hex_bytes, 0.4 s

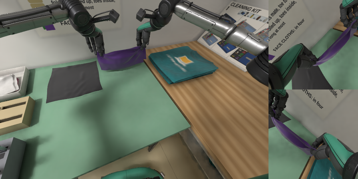R 47 281 517, -5 100 -2, -51 0 86, 0, tips 15 43 122, 19 58 125, 4 57 124, -13 53 122, -28 54 109. L -143 280 458, 5 100 1, 10 1 -99, 0, tips 12 -41 125, 21 -49 125, 2 -53 127, -13 -47 122, -28 -49 109. Base. Head -10 38. Camera 1216, 3 77 64, 100 -4 0

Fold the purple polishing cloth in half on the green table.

7C17339AD8088027B7FFF80080080080080080080080080080080080080080080087D8F69C68007FD78AFFF800800800800800800800800800800800800800800800800800800800800
